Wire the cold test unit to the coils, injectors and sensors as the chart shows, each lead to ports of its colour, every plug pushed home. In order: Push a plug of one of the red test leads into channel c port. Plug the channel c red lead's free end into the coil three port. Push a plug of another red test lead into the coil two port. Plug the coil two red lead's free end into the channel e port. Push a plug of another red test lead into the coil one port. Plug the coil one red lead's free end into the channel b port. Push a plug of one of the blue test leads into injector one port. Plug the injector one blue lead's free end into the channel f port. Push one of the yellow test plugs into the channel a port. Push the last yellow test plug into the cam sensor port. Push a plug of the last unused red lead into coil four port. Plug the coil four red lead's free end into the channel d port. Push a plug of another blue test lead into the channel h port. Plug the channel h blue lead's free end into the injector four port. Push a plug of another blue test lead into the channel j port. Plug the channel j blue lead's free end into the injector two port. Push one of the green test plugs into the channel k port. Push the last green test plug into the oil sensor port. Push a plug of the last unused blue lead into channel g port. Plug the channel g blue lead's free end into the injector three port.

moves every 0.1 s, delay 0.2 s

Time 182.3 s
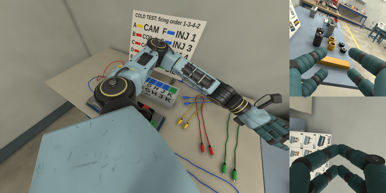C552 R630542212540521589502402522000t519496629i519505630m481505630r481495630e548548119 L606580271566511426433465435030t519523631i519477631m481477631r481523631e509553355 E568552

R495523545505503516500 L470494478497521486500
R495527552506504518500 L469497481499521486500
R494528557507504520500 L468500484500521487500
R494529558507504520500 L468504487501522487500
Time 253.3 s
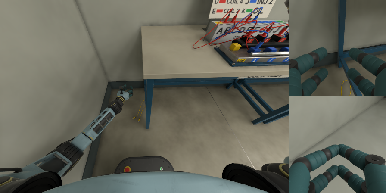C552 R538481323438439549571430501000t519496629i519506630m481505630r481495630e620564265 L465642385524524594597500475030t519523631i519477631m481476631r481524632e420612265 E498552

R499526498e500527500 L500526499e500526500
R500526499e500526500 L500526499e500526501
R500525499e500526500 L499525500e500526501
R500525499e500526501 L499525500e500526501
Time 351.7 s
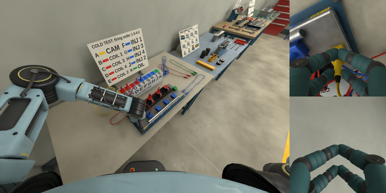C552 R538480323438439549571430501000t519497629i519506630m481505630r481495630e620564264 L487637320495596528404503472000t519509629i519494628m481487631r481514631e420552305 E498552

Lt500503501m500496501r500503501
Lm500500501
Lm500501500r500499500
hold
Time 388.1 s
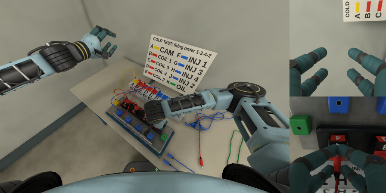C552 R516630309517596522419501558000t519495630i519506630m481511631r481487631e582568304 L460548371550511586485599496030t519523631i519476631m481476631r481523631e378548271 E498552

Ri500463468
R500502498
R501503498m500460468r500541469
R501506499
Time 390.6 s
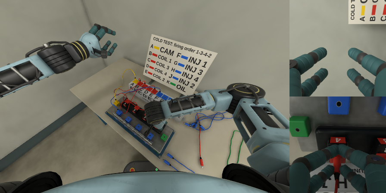C552 R516632309517596522419501558000t519496629i519506630m481510631r481487631e582569303 L461544368553503584494600500030t519523631i519476631m481476631r481523631e377551268 E498552

L508468480510511481500
L508468480511512481500
L507468479510513481500
L507468480510513482500
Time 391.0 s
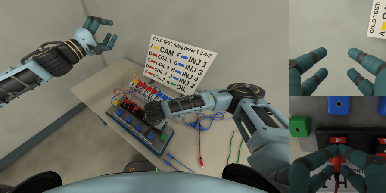C552 R516632309517596522419501558000t519496629i519506630m481510631r481487631e582569303 L464533362561482577516598510030t519523631i519476631m481476631r481523631e377560267 E498552

L506468480510513482500
L506468481510513482500
L506469481510514482500
L505470482509513483500
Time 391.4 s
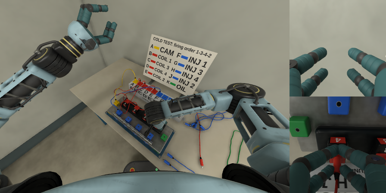C552 R516632309517596522419501558000t519496629i519506630m481510631r481487631e582569303 L467522355566462564537591516030t519523631i519476631m481476631r481523631e381573269 E498552

L504475484508512486500
L504479487507509489500
L503487491505506493500
L502493494
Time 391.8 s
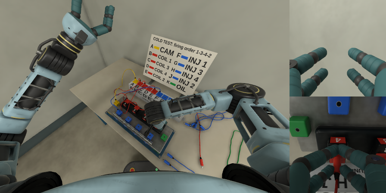C552 R516632309517596522419501558000t519496629i519506630m481510631r481487631e582569303 L468512350567445550555582517030t519523631i519476631m481476631r481523631e388583273 E498552

hold
hold
hold
hold
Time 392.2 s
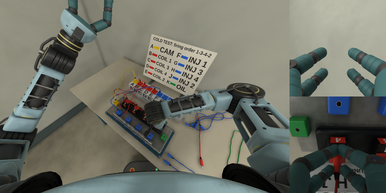C552 R516632309517596522419501558000t519496629i519506630m481510631r481487631e582569303 L468510348566440546559579517030t519523631i519476631m481476631r481523631e390585274 E498552

hold
hold
L502499498
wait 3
Rt500524483i500463469
Rt500515490i500473481m500470480r500531480
Rt500496499i500496496m500493495r500509495
Rt500482502i500515501m500511500r500492500
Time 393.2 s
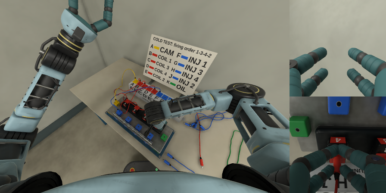C552 R516632309517596522419501558000t519496629i519506630m481510631r481487631e582569303 L469510348566440546560578517030t519523631i519476631m481476631r481523631e391585274 E498552

Rt500482502i500518501m500513500r500489500
Rm500514500r500488500
Ri500509501m500508501r500493501
Rm500502500r500498500
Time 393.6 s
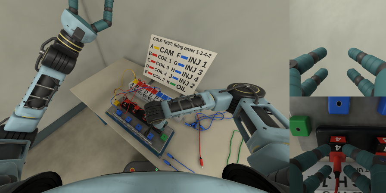C552 R516631309517596522419501558025t519478631i519520631m481521631r481478631e582569304 L469510348566440546560578517030t519523631i519476631m481476631r481523631e391585275 E498552

R500498498
R496490493m500499500r500501500e495494503
R491481486
R485469479
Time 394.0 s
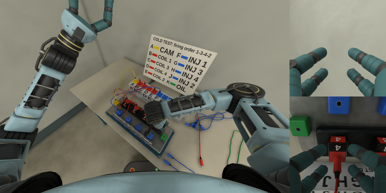C552 R515630308517596522419501558030t519477631i519523631m481524631r481476631e581568304 L469510348566440546559578517030t519523631i519476631m481476631r481523631e391585275 E498552

R481460473e475476513
R479455470499500500500e469459515
R481455469498500500500e470447513 Le500500501
R490465471494499500500e483460507
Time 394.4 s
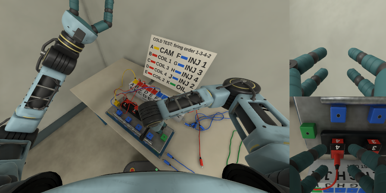C552 R509617299517596522419500558030t519477631i519523631m481523631r481477631e574562308 L469511348566440546560578517030t519523631i519476631m481476631r481523631e391586275 E498552

R500477475489497501500e500479501
R513493481484496502500
R523506485480495503500
R531514489478494503500
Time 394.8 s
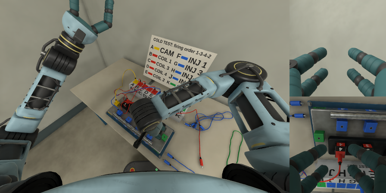C552 R508610292515598514417505556030t519477631i519523631m481523631r481477631e572552309 L469511348566440546560578517030t519523631i519476631m481476631r481523631e391586275 E498552

R534517491478494504500
R536518491477494504500
R538519489477494505500
R540519488478494505500
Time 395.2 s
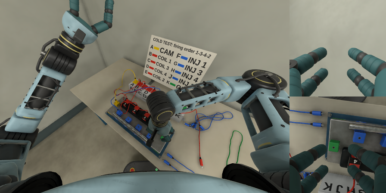C552 R518616288511599489413514547030t519477631i519523631m481523631r481477631e588558302 L469511348566440546559579517030t519523631i519476631m481476631r481523631e391586274 E498552

R542519486478494506500
R543519485478494506500
R543519484478494507500
R543520484478494508500
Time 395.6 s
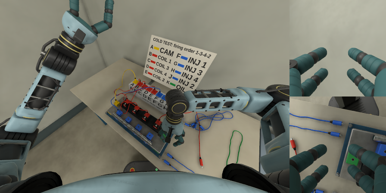C552 R532622283505593464409519536030t519477631i519523631m481523631r481477631e604562291 L469511348566440546559579517030t519523631i519476631m481476631r481523631e391586274 E498552

R543520483478495508500
R542520483479495508500
R541520483479495509500
R541521482479495509500
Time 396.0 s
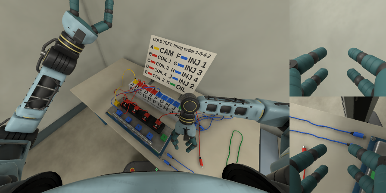C552 R546629278499581442405518525030t519477631i519523631m481523631r481477631e613564278 L469511348566440546559579517030t519523631i519476631m481476631r481523631e391586274 E498552

R541522482479496510500
R540522482479496510500
R539522483480497510500
R537522483481497510500
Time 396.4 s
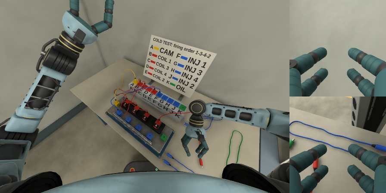C552 R560636271494564423402511517030t519477631i519523631m481523631r481477631e617566271 L469511348566440546559579517030t519523631i519476631m481476631r481523631e391586275 E498552

R534522484482498510500
R528521487485498508500
R521518490489499506500e495509506
R512512494
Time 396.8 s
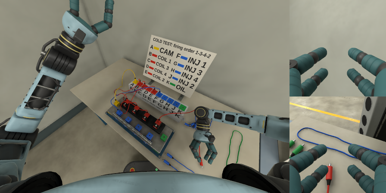C552 R571643266489544411401502514030t519477631i519523631m481523631r481477631e616570270 L469511348566440546559579517030t519523631i519476631m481476631r481523631e390586275 E498552

hold
R501501499500499500500
hold
hold
